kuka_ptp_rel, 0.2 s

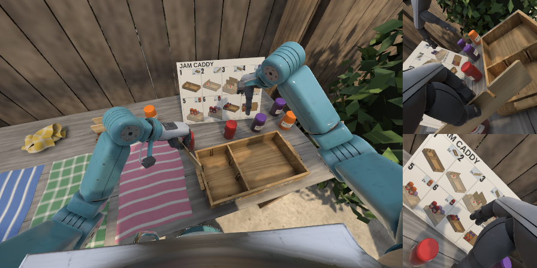R joints 51 29 -33 108 30 -99 37, 544 -200 1033, 0 0 -100, 100 0 0, 96, tips 15 -12 123, 21 106 124, 4 106 125. L joints 27 13 -29 124 38 -90 -8, 405 35 968, 6 -9 -99, -54 83 -11, 0, tips 15 -40 124, 21 -53 125, 4 -53 125. Torso joints 348. Base. Camera 129 -6 1396, 60 -5 -80, -8 -100 0

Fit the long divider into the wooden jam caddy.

SET_base({forward -11.4, left 4.2, turn_left -6.48})
